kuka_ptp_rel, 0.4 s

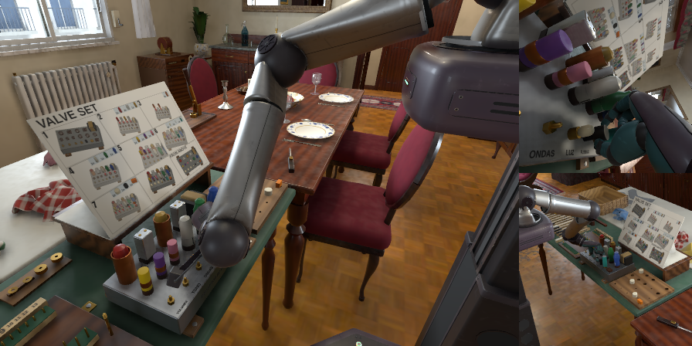R joints 3 115 50 78 36 -104 -61, 475 92 100, 2 -58 -81, 88 -38 30, 10, tips 14 29 124, 16 64 125, 7 44 64, -10 41 57, -22 41 52. Torso joints 967. Base. Camera 183 541 558, 34 -81 -49, -92 -40 2

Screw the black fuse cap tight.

PTP_REL {A1 1.42, A2 -3.84, A3 -9.64, A4 9.69, A5 -9.16, A6 5.80, A7 0.34}
GRIP(10.2)
SET_thumb({thumb_x -2.2, thumb_y -14.7, thumb_z 3.3})
SET_index({index_x -1.8, index_y 14.2, index_z 4.1})
SET_middle({middle_x 0.0, middle_y -1.0, middle_z 1.1})
